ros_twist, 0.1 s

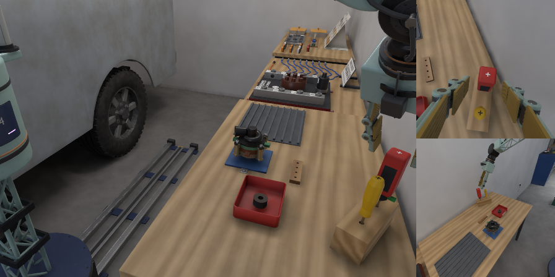R 1181 83 254, 23 46 -86, 89 -45 -1, 70. Base. Camera 985 -551 568, -28 83 -49, 94 33 2

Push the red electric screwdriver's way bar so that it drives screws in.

twist: {linear: {x: 0.034, y: 0.046, z: -0.234}, angular: {x: 0.00, y: 0.00, z: 0.00}}
gripper: {position: 0.070}
cmd_vel: {linear: {x: 0.000, y: 0.000}, angular: {z: 0.00}}
